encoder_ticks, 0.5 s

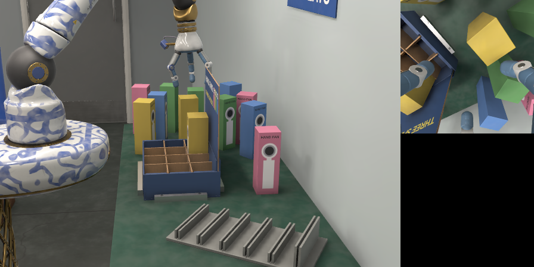R joints -24 35 21 83 -21 65 31, 490 298 236, 7 -9 -99, 94 34 4, 92, tips 0 -54 146, 47 27 147, -46 26 147. Torso joints 580. Base. Camera 244 -1251 569, 17 94 -31, 98 -17 0
1775,2449,2283,2995,1815,2790,2397,92,0,-54,146,47,27,147,-46,26,147,580,0,0,2048

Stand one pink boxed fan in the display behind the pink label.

1867,2607,2333,2726,1790,2895,2035,92,0,-54,147,47,27,147,-47,27,147,580,0,0,2048
